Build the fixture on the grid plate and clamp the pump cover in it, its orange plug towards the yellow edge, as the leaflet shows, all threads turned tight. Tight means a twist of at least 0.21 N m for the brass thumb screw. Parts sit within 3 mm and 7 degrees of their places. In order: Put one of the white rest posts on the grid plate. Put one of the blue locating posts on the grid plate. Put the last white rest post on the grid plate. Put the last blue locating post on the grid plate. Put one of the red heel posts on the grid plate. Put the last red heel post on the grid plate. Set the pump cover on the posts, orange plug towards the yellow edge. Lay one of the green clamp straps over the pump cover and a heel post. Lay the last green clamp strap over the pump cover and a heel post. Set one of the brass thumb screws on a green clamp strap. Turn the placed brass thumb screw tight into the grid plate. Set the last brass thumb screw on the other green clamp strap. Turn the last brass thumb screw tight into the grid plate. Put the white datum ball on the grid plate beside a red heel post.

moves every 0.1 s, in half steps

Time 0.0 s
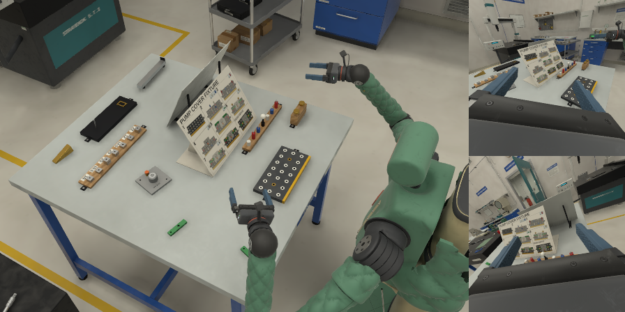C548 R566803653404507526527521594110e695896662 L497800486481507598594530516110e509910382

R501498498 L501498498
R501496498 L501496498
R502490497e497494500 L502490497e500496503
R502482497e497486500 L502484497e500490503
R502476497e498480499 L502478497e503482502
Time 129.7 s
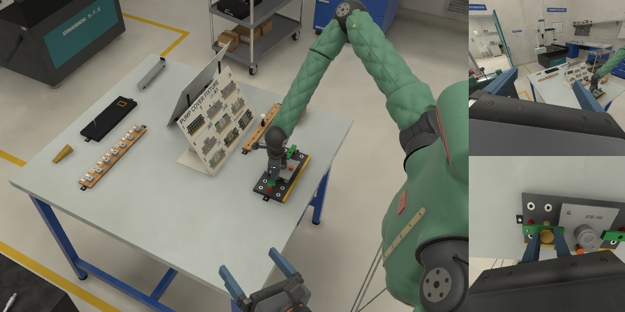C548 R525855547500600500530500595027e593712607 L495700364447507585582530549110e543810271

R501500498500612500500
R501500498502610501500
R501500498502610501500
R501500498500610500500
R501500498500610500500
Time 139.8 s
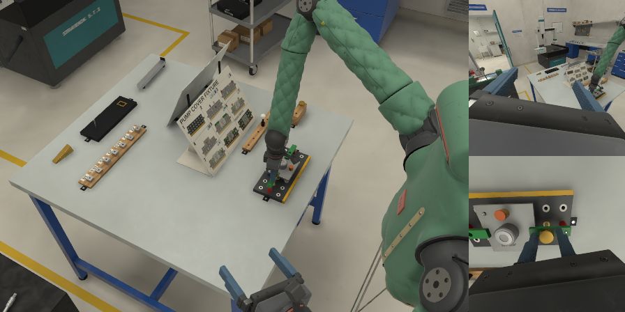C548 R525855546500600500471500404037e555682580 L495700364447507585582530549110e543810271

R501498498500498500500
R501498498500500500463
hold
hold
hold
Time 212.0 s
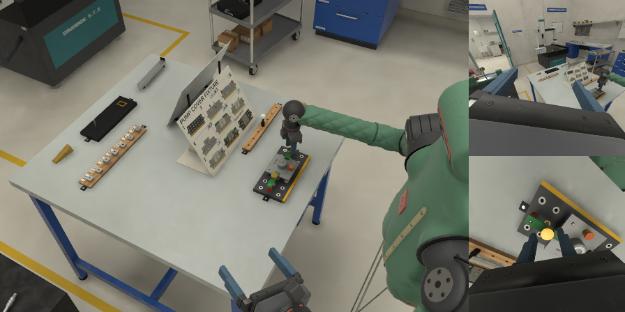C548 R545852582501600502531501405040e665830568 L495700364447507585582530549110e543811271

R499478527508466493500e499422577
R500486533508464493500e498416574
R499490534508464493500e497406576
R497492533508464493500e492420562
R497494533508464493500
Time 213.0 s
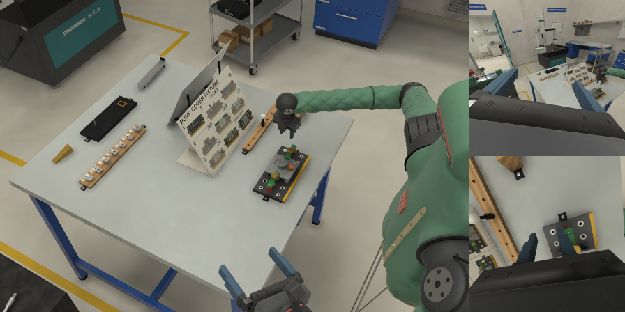C548 R542849601508598520584504446040e664793596 L495700364447507585582530549110e543811271

R493496532508466493500
R493498532509466495500
R493496532509464495500
R491496531508464493500
R488494531508464496500
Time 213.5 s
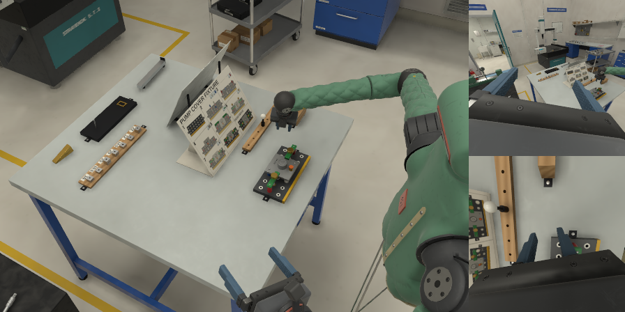C548 R539849610506595529597501477040e661782602 L495700364447507585582530549110e543811271

R487496530510464497500
R485496529510464500500
R482494529509464505497
R482496529510464507500
R481496528511464506500
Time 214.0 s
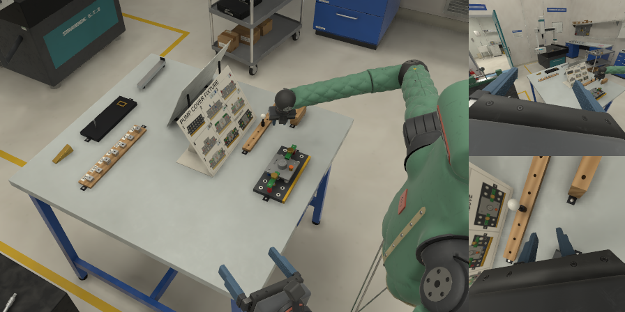C548 R534849619493592537599503511037e662775604 L495700364447507585582530548110e543811271

R479494527511464506500e495474509
R476494527511464506500
R478496526509466505500
R478496526509464505500
R479496524511464506500
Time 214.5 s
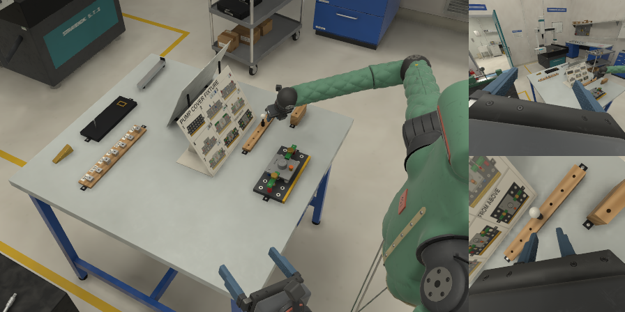C548 R527849627476588540590504544037e663770605 L495700364447507585582530549110e543811271

R477496523510464507500
R477496523510464507500e494476508
R477498523511464506500e487472510
R477502523511464506500
R478504519509464505500
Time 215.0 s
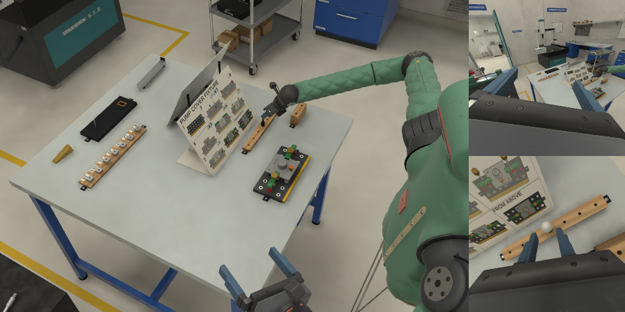C548 R520850634458583537570503572037e664766606 L495700364447507585582530549110e543811271

R482508517509466505500
R485510513508468506500
R491514508506476505500e479474511
R499514502505484504500
R502510497
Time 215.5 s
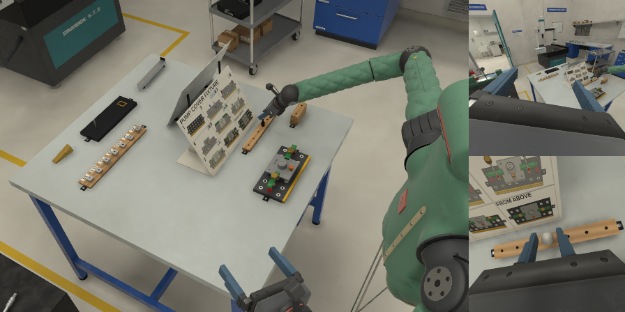C548 R516854637447579531551500586037e662761608 L495700364447507585582530549110e543811271

R502506497500498500500
R501500498
R502498497
hold
hold
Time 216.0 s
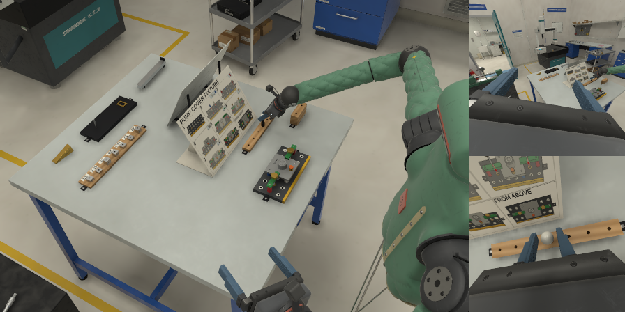C548 R516856637446579530549500587037e661761608 L495700364447507585582530549110e543811271

hold
hold
R502494497
R504492495
hold
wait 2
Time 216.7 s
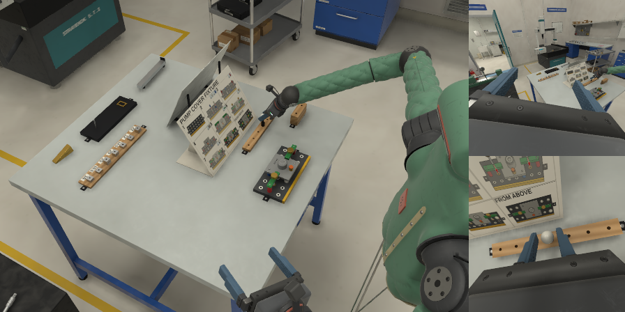C548 R517855637446579530549500587037e662761608 L495700364447507585582530549110e543811271

R504508498
R505524496
R504532498e479506504
R502532497e480512503
R502526497e486518499
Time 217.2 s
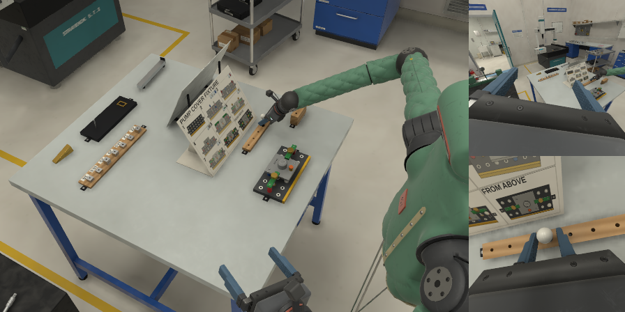C548 R517863637446579530549500587037e659763608 L495700364447507585582530549110e543811271

R505520496e490520497
R504508498
hold
R502494497
R502496497500500500463
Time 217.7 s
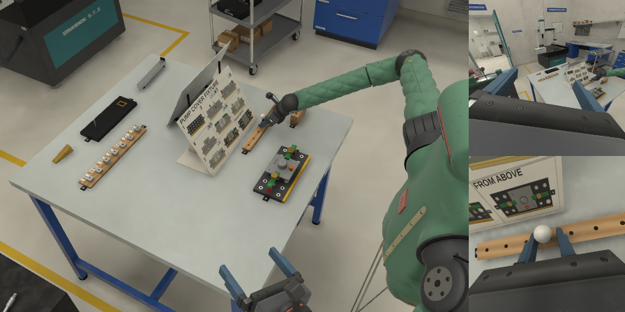C548 R517866637446579530549500587037e659765608 L495700364447507585582530549110e543811271

hold
hold
hold
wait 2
R505476496
R508456493
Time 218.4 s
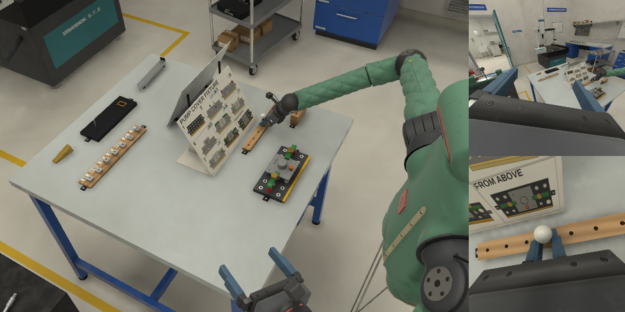C548 R517865637446579530549500587017e659764608 L495700364447507585582530549110e543811271

R518448476500498500500e532504492
R534450456500496500500e558532477
R552456436e570540468
R561460421502496501500e575532465
R565468416e575528462
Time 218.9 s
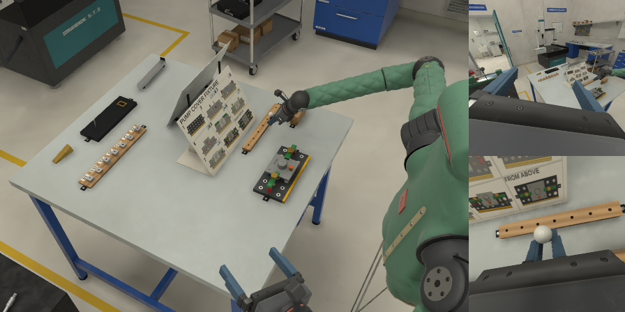C548 R527853624446579529546500589017e677771601 L495700364447507585582530549110e543811271

R564468413500496500500
R562470414500494500500
R563472415500494500500e574550441
R566478414498496499500e573552435
R566486414498496499500e567548433
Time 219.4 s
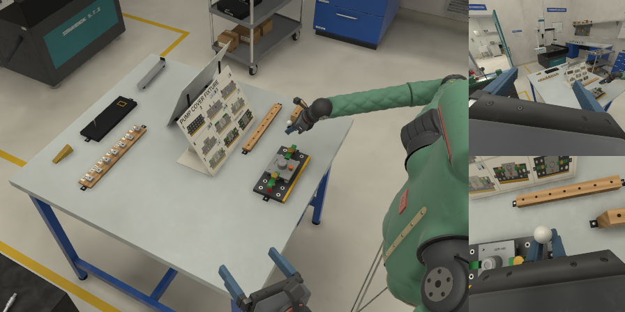C548 R545846602445579526543500590017e700781585 L495700364447507585582530549110e543811271

R562510419500496500500e561560424
R556536424499496502500e553556427
R537552448499496502500e534562433
R521558473500496500500e514582430
R506546489e501578440
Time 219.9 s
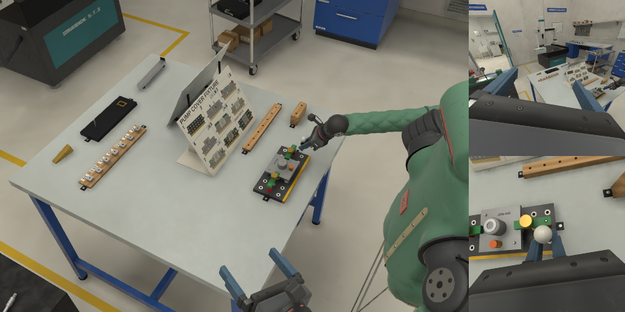C548 R557856586444579524539500592017e713798565 L495700364447507585582530549110e543811271

R502526497e496550462
R501512498e495524484
R502508497e495514494
R504502498e496506499
hold
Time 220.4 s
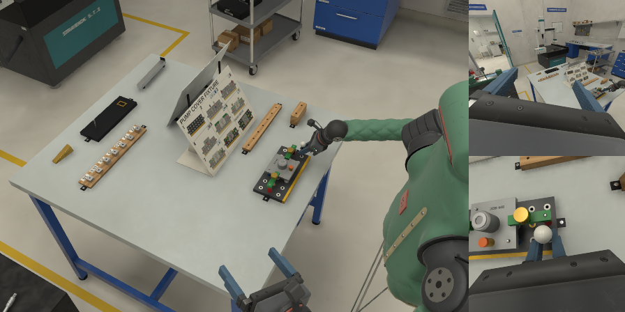C548 R557861586444579524539500592017e713806559 L495700364447507585582530549110e543811271

hold
hold
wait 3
R502498501
hold
R500498500
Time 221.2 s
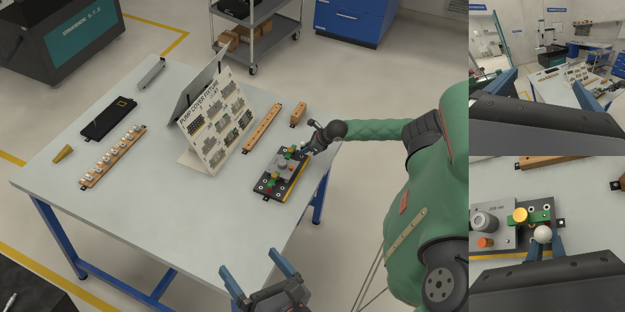C548 R557861586444579524539500592017e713806559 L495700364447507585582530549110e543811271

hold
hold
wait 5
R503502500
R503508500
R503512500
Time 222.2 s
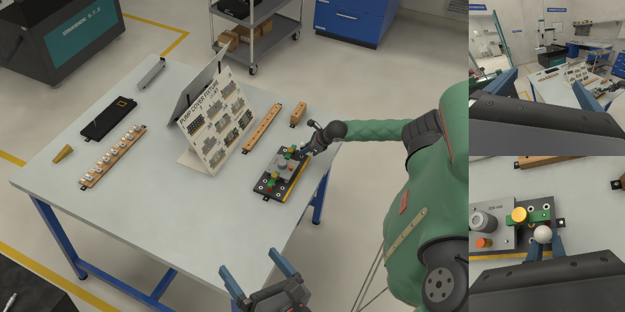C548 R557862586444579524539500592017e712806559 L495700364447507585582530549110e543811271

R503514500
R503516500
R503524500
hold
R500518500
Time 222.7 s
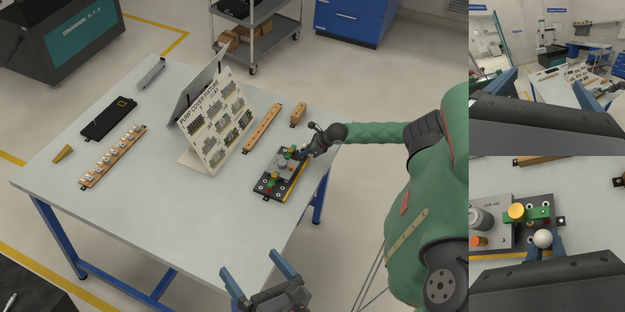C548 R557864586443578525539499592017e712808557 L495700363447507585582530549110e543811272

hold
hold
R499506502
R499498502
R499492502
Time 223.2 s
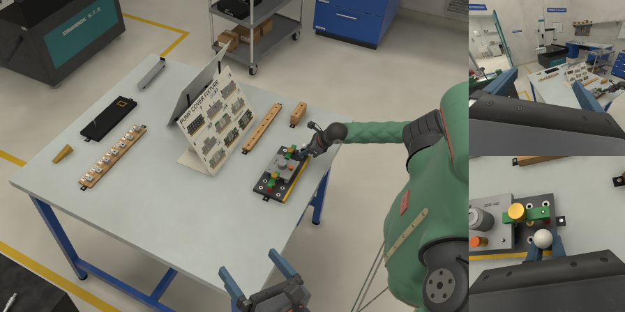C548 R557864586444579524539500592017e712808558 L494700364447507585582530549110e543811272

R500490500
R504488498
R504488498e498492509
hold
hold
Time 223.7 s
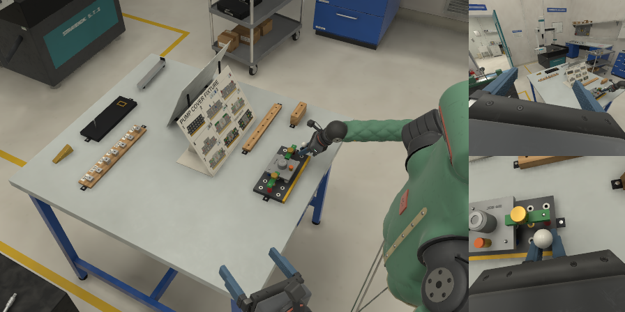C548 R557862586444579524539500592017e712806559 L495700364447507585582530549110e543811271

hold
hold
hold
hold
hold
hold
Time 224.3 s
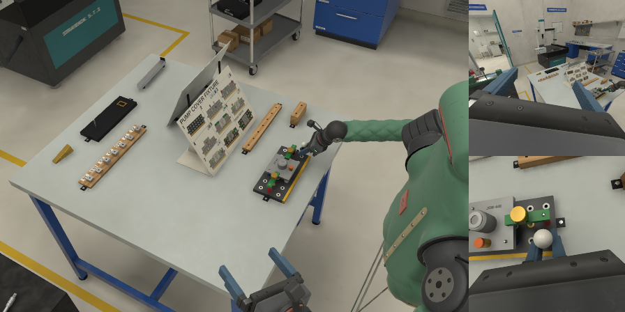C548 R557862586444579524539500592017e712806559 L495700364447507585582530549110e543811271

R502498497499500494500
R501500498496500489500
R501500498494500485500
R503500500494500485500
R503500500
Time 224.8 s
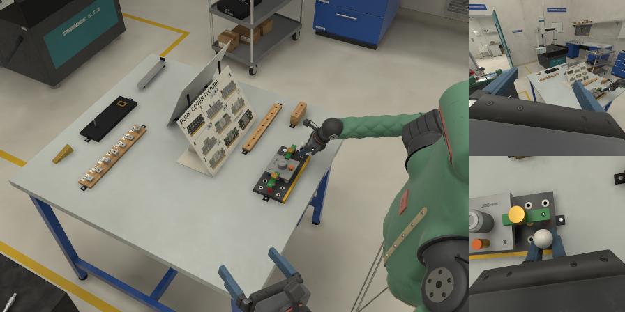C548 R557863586452585521539499592017e708803565 L494700364447507585582530549110e543811271

R501502498498500496500
R501502498
R501502498
R502504497
R501504498
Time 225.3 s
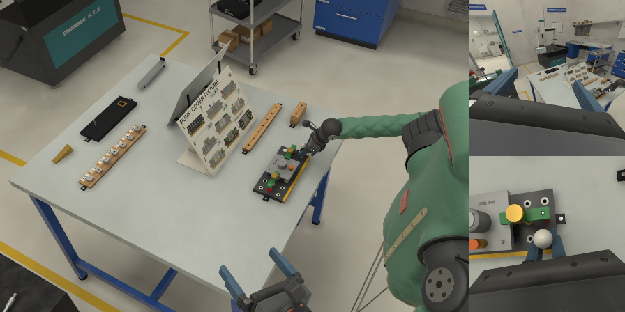C548 R557864586453586520539500592017e708803566 L495700364447507585582530549110e543811271

R500504500
hold
hold
hold
R500502500
R500506500
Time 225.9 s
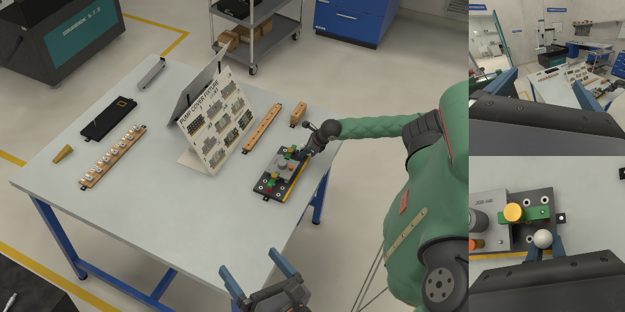C548 R557866586453586520539500592017e707804566 L495700364447507585582530549110e543811271

R500506500
R500506500
R500504500
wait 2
R500500500502500501519
hold
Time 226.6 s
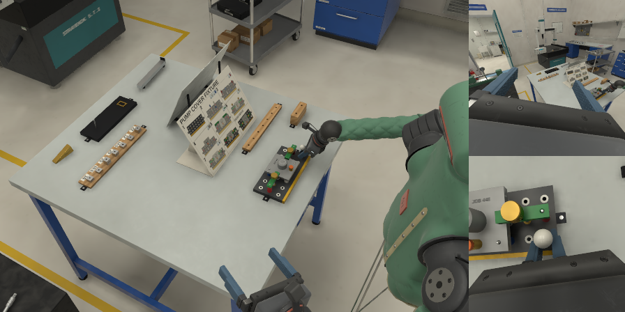C548 R557867586453586521539499592017e707805565 L495700364447507585582530549110e543811271

hold
hold
hold
hold
hold
R514482495e506486505
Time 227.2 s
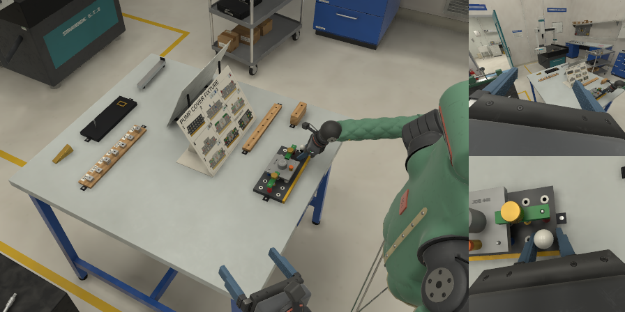C548 R557867586453586521539499592036e707805565 L495700364447507585582530549110e543811271

R523462490500500500503
R528444486
R531430486500500500518
R531414486e526504470
R529404485500500500512e521528453
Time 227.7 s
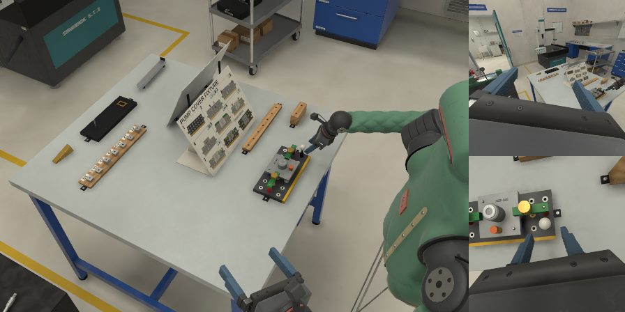C548 R564852583453586521539499592054e715800561 L495700364447507585582530549110e543811271

R528404486e516524462
R524412488500500500504e505534464
R519436492e498530473
R512458494e497512490
R507480498
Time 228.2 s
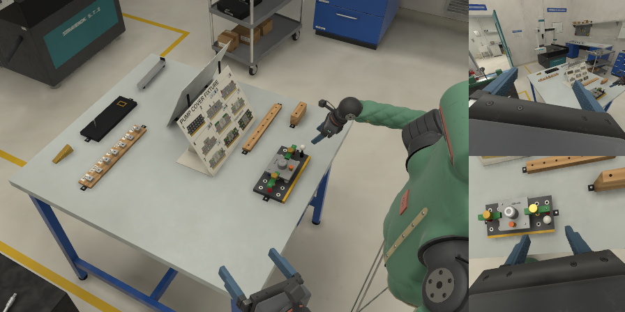C548 R569832580453586521539499592070e718806552 L495700364447507585582530549110e543811272

hold
hold
hold
hold
hold
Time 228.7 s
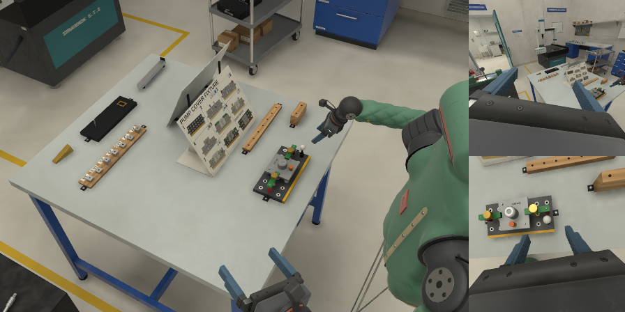C548 R569832580453586521539499592070e718806552 L495700364447507585582530549110e543811272

hold
hold
hold
hold
hold
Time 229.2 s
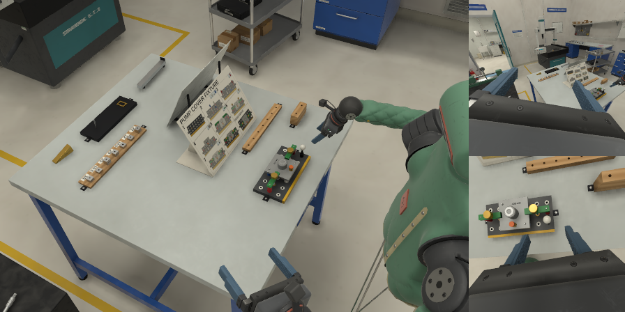C548 R569832580453586521539499592070e718806552 L495700364447507585582530549110e543811272

done
